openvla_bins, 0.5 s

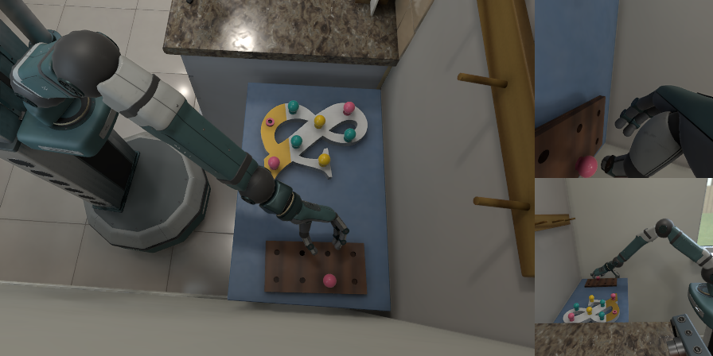R 135 158 799, 25 89 39, 95 -30 7, 39, tips 15 20 124, 24 74 125, 6 74 126. Base. Camera 895, 0 -32 -95

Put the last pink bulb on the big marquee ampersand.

131 151 129 114 128 127 104 128 128 128 128 128 128 128 128 128 128 128 128
